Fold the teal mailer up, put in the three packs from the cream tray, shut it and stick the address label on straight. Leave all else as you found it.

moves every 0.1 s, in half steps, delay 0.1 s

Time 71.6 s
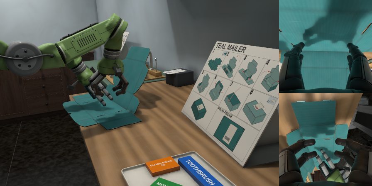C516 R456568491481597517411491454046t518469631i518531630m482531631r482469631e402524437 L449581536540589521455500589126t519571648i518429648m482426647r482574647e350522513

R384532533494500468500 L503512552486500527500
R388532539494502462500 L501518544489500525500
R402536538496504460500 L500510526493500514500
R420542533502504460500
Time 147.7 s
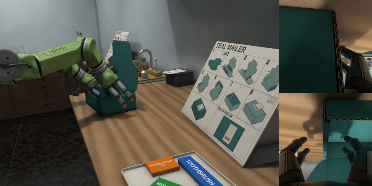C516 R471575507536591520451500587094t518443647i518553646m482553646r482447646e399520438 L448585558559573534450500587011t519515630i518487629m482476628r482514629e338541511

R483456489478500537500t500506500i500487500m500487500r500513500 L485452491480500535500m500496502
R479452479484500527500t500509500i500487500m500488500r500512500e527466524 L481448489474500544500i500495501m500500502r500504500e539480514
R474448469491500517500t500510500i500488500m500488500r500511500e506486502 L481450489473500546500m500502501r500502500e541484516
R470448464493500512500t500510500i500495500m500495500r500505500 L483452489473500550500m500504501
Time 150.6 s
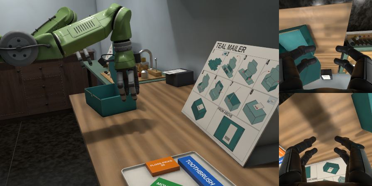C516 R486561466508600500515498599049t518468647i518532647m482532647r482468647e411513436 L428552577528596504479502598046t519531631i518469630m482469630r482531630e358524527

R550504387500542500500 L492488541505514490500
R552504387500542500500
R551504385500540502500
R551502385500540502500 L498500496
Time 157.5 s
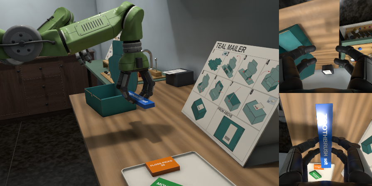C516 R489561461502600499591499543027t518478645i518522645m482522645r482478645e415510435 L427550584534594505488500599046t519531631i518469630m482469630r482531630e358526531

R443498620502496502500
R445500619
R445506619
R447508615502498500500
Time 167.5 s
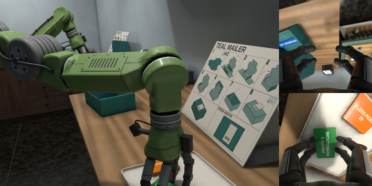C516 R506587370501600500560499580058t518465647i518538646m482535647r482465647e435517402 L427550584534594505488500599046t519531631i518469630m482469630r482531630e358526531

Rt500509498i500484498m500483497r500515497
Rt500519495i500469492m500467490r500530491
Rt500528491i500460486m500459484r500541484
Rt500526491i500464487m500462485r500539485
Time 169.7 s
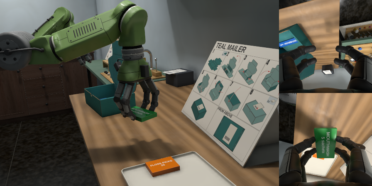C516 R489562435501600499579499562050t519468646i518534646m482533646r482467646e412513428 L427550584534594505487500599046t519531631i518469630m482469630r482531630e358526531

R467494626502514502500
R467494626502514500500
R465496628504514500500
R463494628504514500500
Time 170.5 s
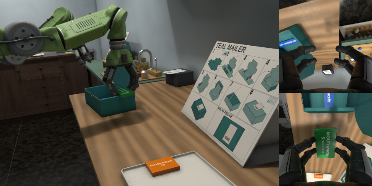C516 R474561491501600500589500546050t519468646i518534646m482533646r482467646e412506446 L427550585534594505487500599046t519531631i518469630m482469630r482531630e358526531

R450506609
R450506601
R451504595
R453504593
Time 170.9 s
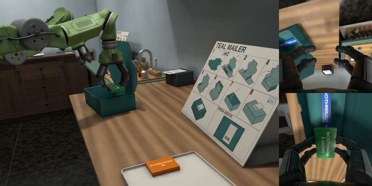C516 R465563512501600499589500545050t519468646i518534646m482533646r482467646e413505454 L427550585534594505487500599046t519531631i518469630m482469630r482531630e358526531

R453504593
R453504593
R455504589
R471502554
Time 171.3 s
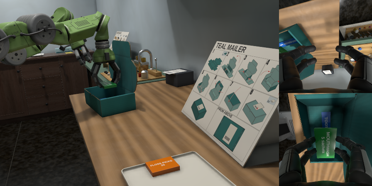C516 R455564532500600499589500545050t519468646i518534646m482533646r482467646e413502467 L427550585534594505487500599046t519531631i518469630m482469630r482531630e358526531

R489498517
hold
hold
hold
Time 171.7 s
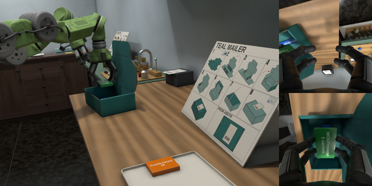C516 R451564539501600500589500545050t519468646i518534646m482533646r482467646e413500472 L427550585534594504487500599046t519531631i518469630m482469630r482531630e358526531

hold
hold
R500500498
hold
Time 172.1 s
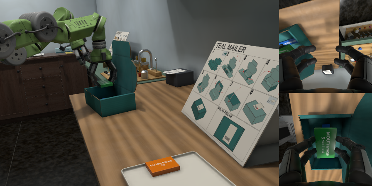C516 R451565540501600500589499545050t519468646i518534646m482533646r482467646e413501472 L427550585534594504488500599046t519531631i518469630m482469630r482531630e358526531

hold
hold
R502526498 Le500490498
R502556498
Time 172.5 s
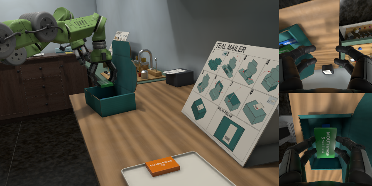C516 R452565540501600500589499545050t519468646i518534646m482533646r482467646e413501472 L427550585534594504488500599046t519531631i518469630m482469630r482531630e358525531

R502566496
R502564496
R502546498
R500528498
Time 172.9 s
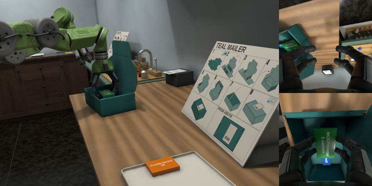C516 R452580539500600500589500545050t519468646i518534646m482533646r482467646e414506473 L427551585534594504488500599046t519531631i518469630m482469630r482531630e358525531

R498518498
R498514498
hold
R500500496
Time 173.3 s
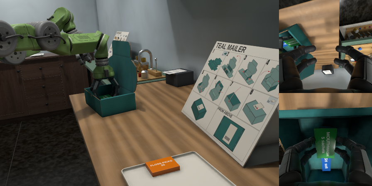C516 R452584540500600500589500545050t519468646i518534646m482533646r482467646e414508473 L427550585534594504488500599046t519531631i518469630m482469630r482531630e358525531

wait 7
Rt500509498i500486497m500485497r500515497
Rt500501500i500499500m500499500r500501500
Rt500499500i500501500m500501500r500499500
R498500496t500499500i500501500m500501500r500499500
Rt500498500i500502500m500501500r500498500
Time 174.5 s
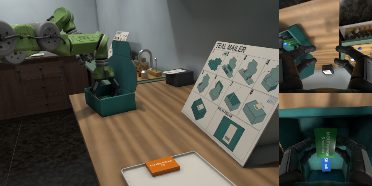C516 R452584539501600500589499545055t519465646i518536646m482535646r482465646e414508473 L427550585534594504488500599046t519531631i518469630m482469630r482531630e358525531

Rt500498500i500502500m500502500r500498500
Rt500491500i500509500m500509500r500492500
Rt500486500i500513500m500515500r500487500
Rt500483500i500517500m500517500r500483500
Rt500482500i500518500m500518500r500481500
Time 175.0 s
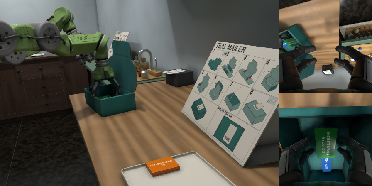C516 R452584539501600500589499545075t519455646i518546646m482546647r482456647e414508473 L427550585534594504488500599046t519531631i518469630m482469630r482531630e358525531

Rt500487500m500513500r500486500
Rt500492500r500491500
hold
Ri500503500m500503499
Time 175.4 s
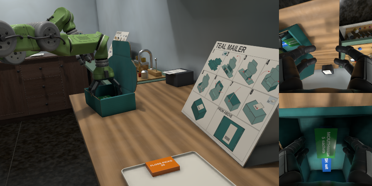C516 R452584539500600500589500545104t519439646i518559647m482560647r482441647e414508473 L427550585534594504488500599046t519531631i518469630m482469630r482531630e358525531

Ri500504500r500496499
R500498498m500503499
Ri500504499m500504499r500495499
hold
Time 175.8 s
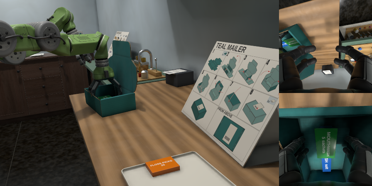C516 R452584539500600500589500545106t519438646i518560647m482560647r482441647e414508473 L427550585534594504488500599046t519531631i518469630m482469630r482531630e358525531

Ri500504499m500504499
Rm500504499r500494498
R498478496m500505499e498500498
R496440496i500504499r500494498e494496492
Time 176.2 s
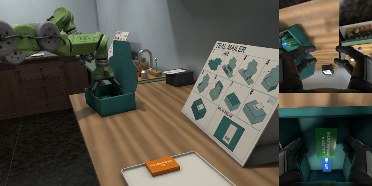C516 R452584539500600500589500545107t519438646i518561647m482560647r482441647e414508473 L427550585534594504488500599046t519531631i518469630m482469630r482531630e358525531

R497412484r500493498
R500400464
R514420433r500493498
R534458400i500503498r500493498
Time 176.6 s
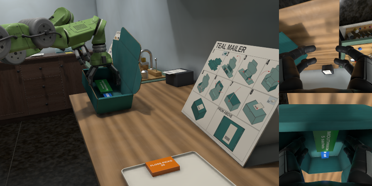C516 R453564532501600501589498545107t519439647i518562647m482561647r482439647e411504465 L427550585534594504488500599046t519531631i518469630m482469630r482531630e358525531

R547488379
R551496373e496528430 Le502498502
R551494375
R549494375
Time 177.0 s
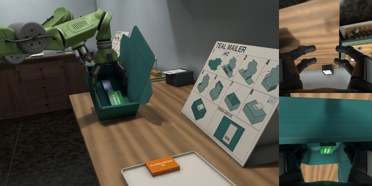C516 R464562505501600502589499545107t519439647i518562646m482562647r482438646e410509449 L427550584534594504488500599046t519531631i518469630m482469630r482531630e358525531

R549492375i500503500r500495499
R549492373498502500500
R549494371
R547500373498504500500
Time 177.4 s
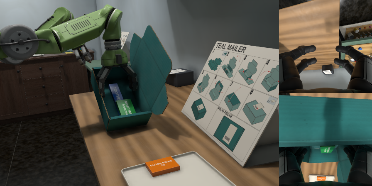C516 R473561482501600502589499545108t519439646i518562646m482562647r482437646e409509440 L427550585534594504488500599046t519531631i518469630m482469630r482531630e358524531

R545506371496506500500t499500500r500496499
R543508371496508500500
R543506371498508500500i500501500r500497499
R543506373498506498500
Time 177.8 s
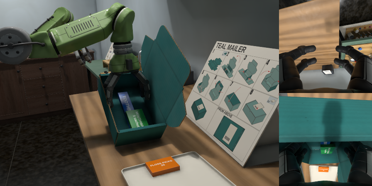C516 R483562454500600501591499541108t518439647i518563646m482562647r482437647e410511432 L427550585534594504488500599046t519531631i518469630m482469630r482531630e358524531

R543506373498506498500
R543506373498506500500t501500500i500499500r500497499
R543504373498506500500m500502499
R543504371498508498500
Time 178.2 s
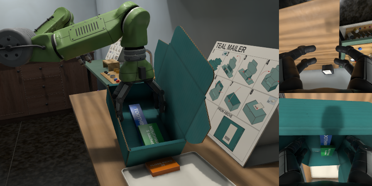C516 R494563423500600501593499537108t518439647i518562647m482562647r482438647e418511424 L427550584534594504488500599046t519531631i518469630m482469630r482531630e358524531

R541510373498508498500i500499500r500497499
R539518380498506498500r500499499
R531536406498504498500m500499500r500502500
R517560449m500498501r500503501
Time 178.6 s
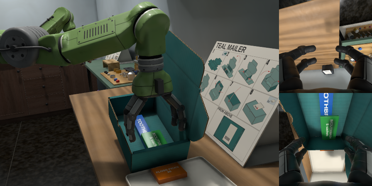C516 R503568398500600501595499532107t519439647i518561646m482563646r482436646e427512415 L427550584534594505488500599046t519531631i518469630m482469630r482531630e358525531

R505558482
R494546498
hold
Rt499502502i500497502
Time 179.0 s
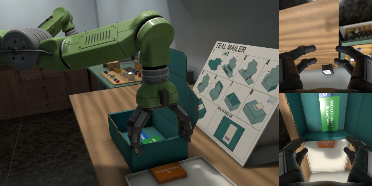C516 R504571396502600501595497532111t519437645i518564645m482562647r482438647e429513413 L426550585534594504487500599046t519531631i518469630m482469630r482531630e358524531

Ri500496503
Rt499503502i500496503
Ri500496503
R494544502498500504500t499504502
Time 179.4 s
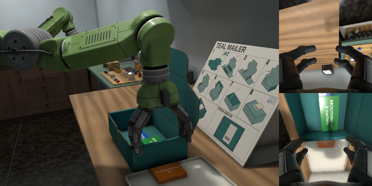C516 R504570395503600501595497532110t519437646i518563646m482562647r482438647e429513413 L426550585534594504488500599046t519531631i518469630m482469630r482531630e358525531

Ri500495502
Rt499504502
R499544490
R508544465i500494502
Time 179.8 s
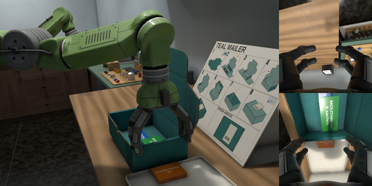C516 R505570395502600502595497531110t518437646i518563646m482562647r482438647e430513413 L426550585534594504488500599046t519531631i518469630m482469630r482531630e358525531

R512544459t499505503
R505542478t499505502i500493503
hold
Rt501501500i500496501m500496501r500504501
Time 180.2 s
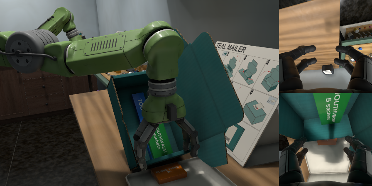C516 R507577389500600502595499531102t517441648i518559648m482562647r482438647e432513410 L427550584534594505488500599046t519531631i518469630m482469630r482531630e358525531

Rt501503499i500494500m500490501r500510501
Rt501507500i500488501m500485502r500515502
Rt500496498i500505498m500503499r500497499
R498500502t500494499i500509498
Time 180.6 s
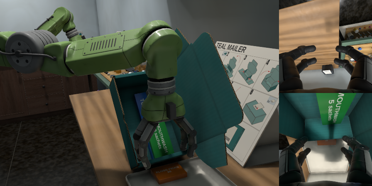C516 R506576389501600500595499532091t518445648i518552649m482551648r482449648e432514411 L427550585534594504487500599046t519531631i518469630m482469630r482531630e358524531

R496500504i500513497
Ri500505498
Ri500501500r500498500
Rt500498499m500501500
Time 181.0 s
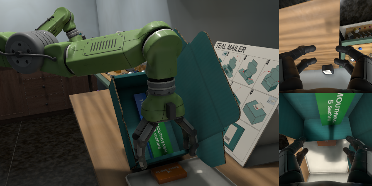C516 R506576390501600500595499532108t518439647i518563646m482561647r482439646e431514411 L427550584534594505488500599046t519531631i518469630m482469630r482531630e358524531

Ri500499501
R498500500t500506499i500493500m500494500r500506500
R498502502498496500500t500512500i500488500m500488500r500512500
R496504504498494498500i500488500m500488500r500512500
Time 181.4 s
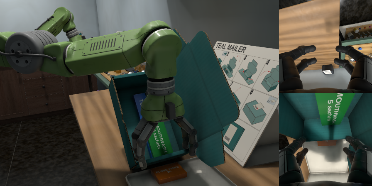C516 R506576390501600500595499532102t518442646i518560646m482558647r482441647e431514411 L427550584534594505488500599046t519531631i518469630m482469630r482531630e358524531

R494504506498496498500t500507500i500487500m500488500r500512500
R494502506496496500500t500503500i500494500m500495500r500505500
R496502506496498498500t500503500i500495500m500495500r500505500
R498504506496500498500t500499500i500498500m500498500r500501500
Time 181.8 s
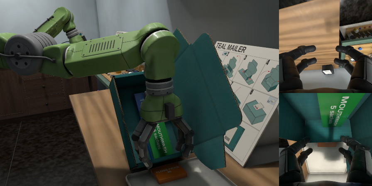C516 R505577391502600498593499536080t518452646i518548646m482546646r482453647e430515412 L427550584534594505488500599046t519531631i518469630m482469630r482531630e358524531

R496502506496500498500t500505501i500482499m500482499r500518499
R496502506496500498500t500518499i500466494m500467494r500533494
R496502506496500498500t500529496i500458489m500460489r500541489
R496504506496500498500t500498499i500512501m500513501r500488501
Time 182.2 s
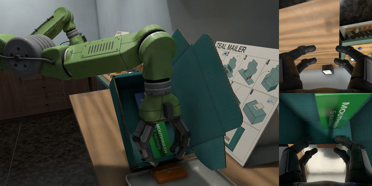C516 R505578392503600495593499535033t518469646i518518642m482517642r482482642e428517414 L427550584534594505488500599046t519531631i518469630m482469630r482531630e358524531

R496502506496500498500
R496502504496500498500t500480502
R498500502t500492501
Rt500499500i500506500
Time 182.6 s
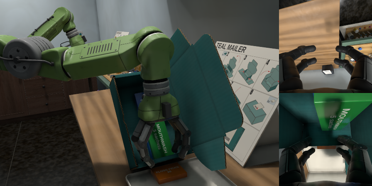C516 R505579393504600492593499536072t518454647i518542646m482542647r482458647e427518415 L427550584534594505488500599046t519531631i518469630m482469630r482531630e358524531

Rr500498500
hold
hold
hold
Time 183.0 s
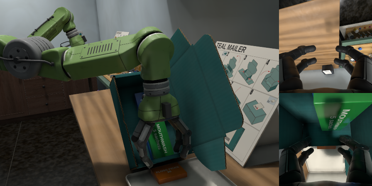C516 R505579393504600492593499536073t518456646i518545646m482544647r482456647e427518415 L427550584534594505488500599046t519531631i518469630m482469630r482531630e358524531

R500500498
hold
Ri500500501
Ri500499500
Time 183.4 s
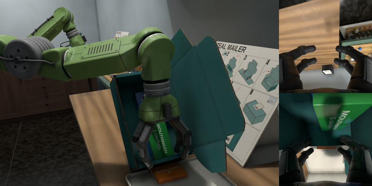C516 R505579393504600492593499536073t518456646i518545647m482544646r482456647e427518415 L427550584534594505488500599046t519531631i518469630m482469630r482531630e358524531

hold
hold
R498498502498500498500
R496498504496500498500
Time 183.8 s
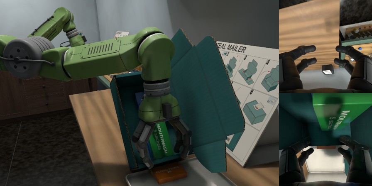C516 R505579393505600491593499536072t518456646i518544646m482544646r482456647e427518415 L427550584534594505488500599046t519531631i518469630m482469630r482531630e358524531

R496498506494500498500
R496498508492500496500
R495494512488500495500
R493492514482500493500
